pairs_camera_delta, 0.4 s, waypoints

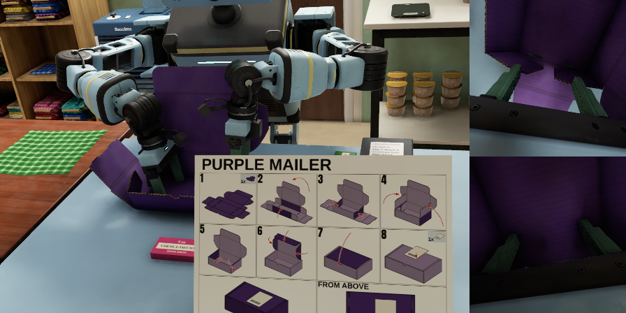R -157 77 1342, 28 87 41, -27 48 -84, 95. L 12 22 1251, -3 93 38, 24 -36 90, 80. Base. Camera 695, -10 -88 -47

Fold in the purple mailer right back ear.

R: position x=+3 y=+12 z=+8 rotation rx=+0.0 ry=-0.6 rz=-0.2 grip=+1 | L: position x=+4 y=+10 z=+15 rotation rx=+6.0 ry=+0.4 rz=-1.3 grip=-15 | base forward=+0 left=+0 turn_left=+0.0
